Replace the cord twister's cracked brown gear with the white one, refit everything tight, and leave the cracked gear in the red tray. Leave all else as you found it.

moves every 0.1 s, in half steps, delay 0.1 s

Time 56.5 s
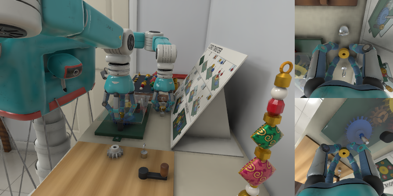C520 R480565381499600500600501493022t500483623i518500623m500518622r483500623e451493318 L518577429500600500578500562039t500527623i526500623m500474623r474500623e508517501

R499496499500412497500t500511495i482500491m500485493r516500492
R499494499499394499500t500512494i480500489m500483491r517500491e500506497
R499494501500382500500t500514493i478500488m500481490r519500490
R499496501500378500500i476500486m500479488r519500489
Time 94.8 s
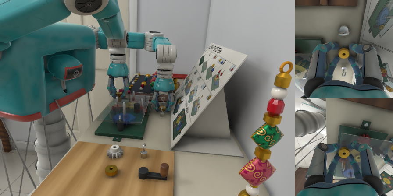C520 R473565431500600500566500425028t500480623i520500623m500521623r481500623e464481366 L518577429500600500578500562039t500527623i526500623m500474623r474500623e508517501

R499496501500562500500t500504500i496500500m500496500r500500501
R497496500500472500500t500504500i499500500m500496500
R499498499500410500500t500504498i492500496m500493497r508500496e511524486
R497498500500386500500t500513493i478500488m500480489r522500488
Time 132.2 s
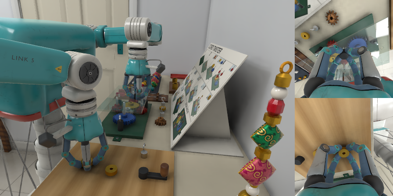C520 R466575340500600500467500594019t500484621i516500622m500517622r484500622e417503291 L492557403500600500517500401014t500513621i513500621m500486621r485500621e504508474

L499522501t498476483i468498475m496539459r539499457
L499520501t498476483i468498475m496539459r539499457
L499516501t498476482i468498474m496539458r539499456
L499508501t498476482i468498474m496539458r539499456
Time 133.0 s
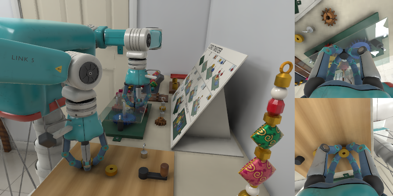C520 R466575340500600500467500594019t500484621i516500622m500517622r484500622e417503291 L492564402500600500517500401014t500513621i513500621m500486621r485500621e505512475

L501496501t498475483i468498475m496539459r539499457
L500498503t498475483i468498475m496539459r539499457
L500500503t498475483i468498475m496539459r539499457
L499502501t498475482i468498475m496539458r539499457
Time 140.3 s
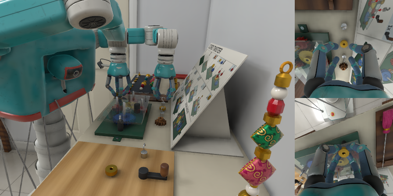C520 R473564431500600500598500521020t500484622i516500622m500517622r483500623e467489363 L517564429500600500579500562040t500526623i527500624m500473624r473500624e508510501

R497500500501620499500i479498488r521498488
R499500501500620500500i479498488r521498488e490472513
R499500501500618500500t500510495i484499492m500485493r516499492
R497500500500610500500t500503499i494499498m500495498r506499498
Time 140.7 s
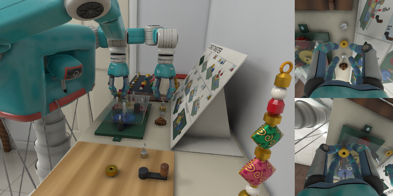C520 R473564431500600500578500437020t500484622i516500622m500517622r483500623e465484364 L517564429500600500579500562040t500526623i527500624m500473624r473500624e508510501

R497500500500592500500t500499500i501500500m500501500r499500500
R497500500500534500500t500498500i502500500m500502500r498500500
R499500501500470500500t500497500i503500500m500503500r497500500e501504501
R499500501500422500500t500496500i503500500m500503500r496500500
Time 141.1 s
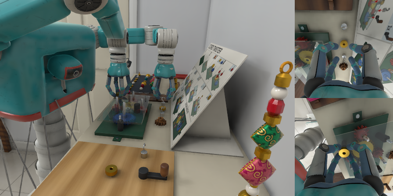C520 R473565431500600500544500410024t500482622i519500623m500519622r481500623e464480366 L517564429500600500579500562040t500526623i527500624m500473624r473500624e508510501

R499498501500394500500m500503500r497500500
R497496500500384500500i503500500m500502500r497500500
R499496499500382500500t500498500m500502500e508522488
R500496500501382499500i502500500r498500500
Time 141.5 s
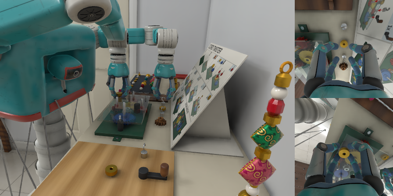C520 R473565431500600500594500467031t500478622i522500623m500522622r478500623e466486364 L517564429500600500579500562040t500526623i527500624m500473624r473500624e508510501

R499496501501382499500i502500500
R499498499500382500500
R499496501500382500500t500499500m500501500r499500500e504516496
R499496501500382500500
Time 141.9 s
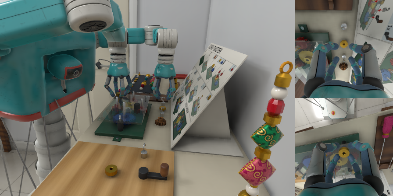C520 R473565431500600500586500552033t500477622i524500623m500523622r476500623e467491362 L518564429500600500579500562040t500526623i527500624m500473624r473500624e508509501

R497496500499382499500
R497498500500382500500t500500501m500501501
R499498501500382500500t500500501e504518498
R499498501501382499500
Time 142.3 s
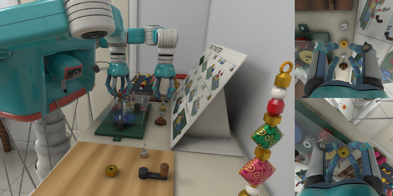C520 R473564431499600500514500599035t500476623i524500623m500524623r476500623e468495361 L517564429500600500579500562040t500526623i527500624m500473624r473500624e508510501

R499496501501382499500
R499498499500382500500e501510496
R500498500499382499500
R499496501499382499500
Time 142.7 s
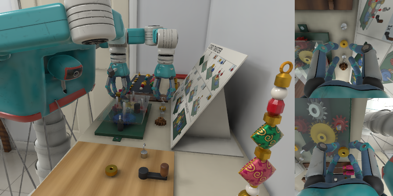C520 R473564431500600500432500574035t500476623i524500623m500525623r476500623e469498360 L517564429500600500579500562040t500526623i527500624m500473624r473500624e508510501

R497496500500382500500
R497498500500382500500e503514497
R499498501500380500500
R499498501500384500500e501510499
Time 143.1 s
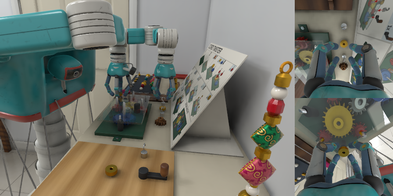C520 R473564431500600500400500493035t500476623i524500623m500525623r476500623e469502360 L518563429500600500579500562040t500526623i527500624m500473624r473500624e508510501

R497500500500384500500t500505500i496500500m500495500r504500500
R499498499501380499500t500506500m500494500
R497496500500386500500t500506500i496500500r504500500e500504497
R499496501500408500500t500505500i495500500m500494500r505500500
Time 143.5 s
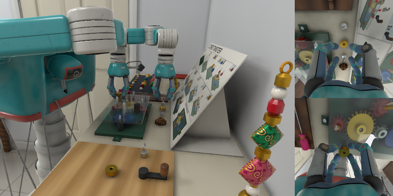C520 R473564431500600500442500419027t500481623i521500623m500521624r479500623e470504359 L517564429500600500579500562040t500526623i527500624m500473624r473500624e508510501

R499498501500440500500t500501499i495500500r505500500
R497500500500510500500i495500500m500499499r505500500
R497498500500576500500t500507497i492500497m500491496r507500497
R497498500500608500500t500514494i485500492m500483491r514500492e500492500
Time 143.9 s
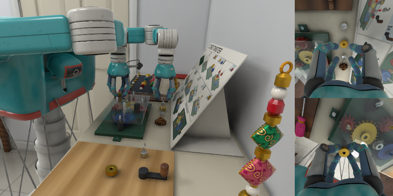C520 R473564431500600500457500410024t500481623i519500624m500518624r482500624e470505359 L518564429500600500579500562040t500526623i527500624m500473624r473500624e508509501

R499498501500618500500t500518491i478500486m500477486r520500487
R497496500500620500500t500514493i482500490m500481490r516500491
R497496500500620500500t500515492i481500489m500479489r518500490e499484501
R497496500500620500500t500511495i486500493m500485493r512500494
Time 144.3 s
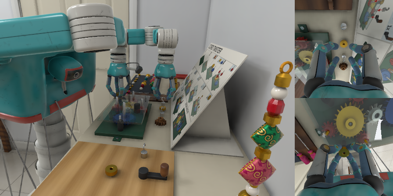C520 R473564431500600500403500475020t500483623i517500623m500517623r484500622e470503359 L518564429500600500579500562040t500526623i527500624m500473624r473500624e508510501

R497496500500620500500t500513493i484500491m500483491r515500492
R497496500500620500500t500515493i482500490m500480490r517500491e497484503
R497496500500620500500t500516491i480500488m500478487r519500489
R497496500500620500500t500514493i483500491m500482490r516500492
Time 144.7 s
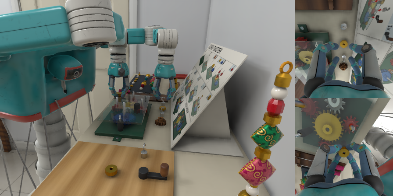C520 R473565431501600500420500560020t500484623i517500622m500517623r483500622e469500360 L518564429500600500579500562040t500526623i527500624m500473624r473500624e508510501

R497496500501620501500t500512494i485500492m500484491r514500493
R496496502501620501500t500514493i483500491m500482490r516500491e497484503
R496496502499620501500t500512494i485499492m500484491r514499492
R497496503499618501500
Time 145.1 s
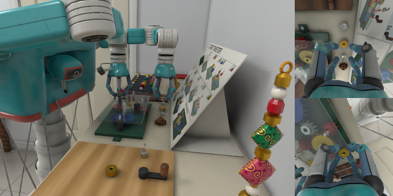C520 R473564431500600500496500600020t500484623i517500622m500517623r483500622e469497360 L518563429500600500579500562040t500526623i527500624m500473624r473500624e508510501

R497496503500620500500t500514493i483499491m500481490r516499491e496480507
R496496502500620500500t500515492i481499489m500479489r518499490
R497496503500618500500t500514493i483499491m500482491r516499492
R499496501500620500500t500515492i481499489m500479488r518499490e494480506
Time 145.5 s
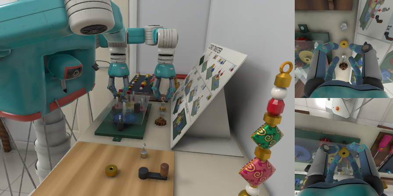C520 R473565431500600500576500565020t500484623i517500622m500517623r483500622e468493362 L517564429500600500579500562040t500526623i527500624m500473624r473500624e508509501

R499496501501620499500t500516491r519499489
R497496503500620500500t500514493i483499491m500481490r516499492e492472509
R499496501500618500500t500512494i486499492m500483491r514499493
R499496501500620500500t500511495i487499493m500484492r513499494
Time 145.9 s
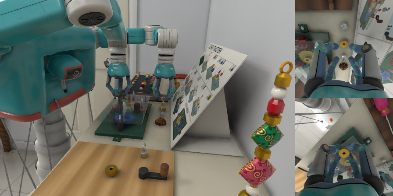C520 R473565431500600500598500482020t500484623i517500622m500517623r483500622e466488363 L518564429500600500579500562040t500526623i527500624m500473624r473500624e508510501

R499496501500620500500t500509496i489499495m500487494r511499495
R499496501500616500500t500503498i496500498m500495498r504500498e488468513
R499496501499604499500t500499500i501500500m500501500r499500500
R499496501499566499500t500498500i502500500m500502500r498500500
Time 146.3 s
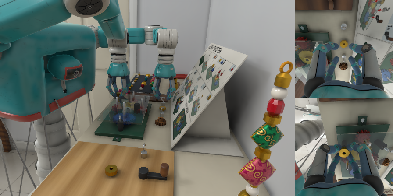C520 R473565431500600500550500413022t500483623i518500623m500518623r483500622e464482365 L517564429500600500579500562040t500526623i527500624m500473624r473500624e508510501

R499498501500524500500t500497500i503500500m500503500r497500500
Rt500496500i504500500m500503500r496500500
R497498500t500495500m500504500r495500500
Ri503500500r497500500
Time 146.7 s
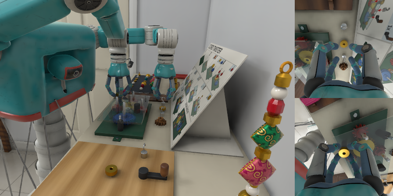C520 R473565431500600500531500405029t500479623i521500623m500521623r479500622e463480367 L517564429500600500579500562040t500526623i527500624m500473624r473500624e508510501

R499496499500492500500r498500501
R499498499500454500500t500499500
R497498500500412500500
R499498501501390499500e510524487
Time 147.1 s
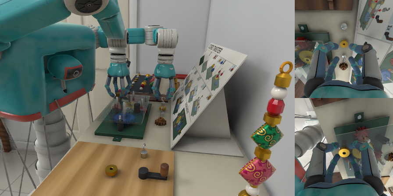C520 R473565431500600500553500415034t500476623i523500623m500524623r476500623e464481366 L517564429500600500579500562040t500526623i527500624m500473624r473500624e508510501

R500496500501384499500
R497496500500382500500
R499498501500380500500e508526491
R499498501500380500500
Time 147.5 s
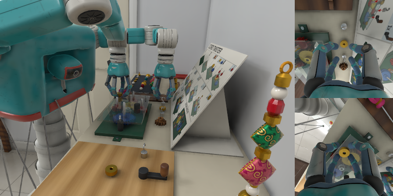C520 R473564431500600500599500486034t500476623i523500623m500524623r476500623e466487363 L517564429500600500579500562040t500526623i527500624m500473624r473500624e508509501

R499498501500380500500
R500498500500380500500e506520494
R497498500500380500500
R497496500500380497500
